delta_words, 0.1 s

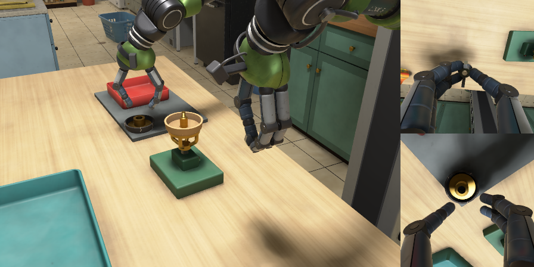R -153 389 868, 1 100 0, 100 -1 -3, 40, tips 0 -29 145, 12 28 147, -12 29 146. L 82 279 495, 0 100 0, -44 0 90, 9, tips 0 11 145, 12 -15 147, -12 -15 147. Base. Camera 1292, 0 49 87, 100 1 0

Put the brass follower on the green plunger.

R left 8 down 17 away 14 tipaway 0 close 3t500502500i500498499m500498499 L right 0 close 9t500491496i500508497m500508497 B500500500
